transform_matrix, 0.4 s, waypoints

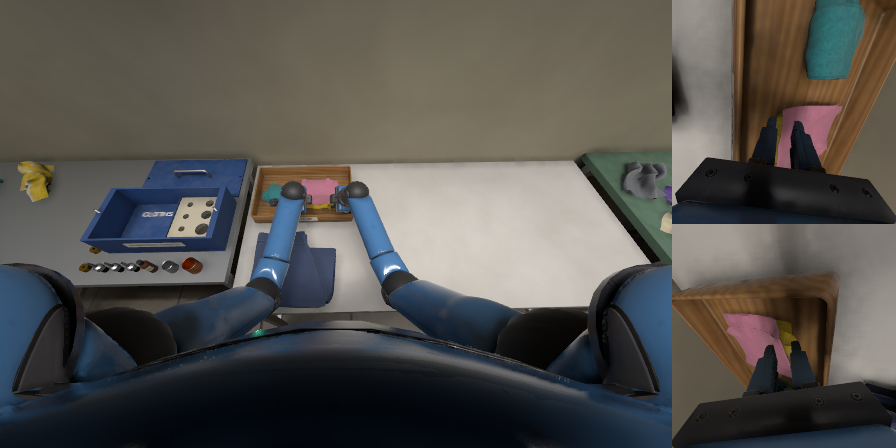R 632 5 71, 43 31 -85, -89 -1 -45, 22. L 633 138 67, 45 2 -89, 89 1 46, 22. Base. Head 0 60. Camera 97 0 826, 50 0 -87, 0 -100 0
right matrix: 0.147 -0.891 0.430 0.632 -0.949 -0.005 0.314 0.005 -0.278 -0.454 -0.847 0.071; gripper: 0.022
left matrix: -0.017 0.890 0.455 0.633 1.000 0.009 0.020 0.138 0.013 0.455 -0.890 0.067; gripper: 0.022
base: 0.000 0.000 0.000
head: 0.001 1.048

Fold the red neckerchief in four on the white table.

right matrix: -0.001 -0.895 0.446 0.613 -0.965 0.118 0.235 -0.005 -0.263 -0.430 -0.864 0.100; gripper: 0.030
left matrix: -0.126 0.885 0.447 0.614 0.991 0.131 0.020 0.149 -0.041 0.446 -0.894 0.097; gripper: 0.027
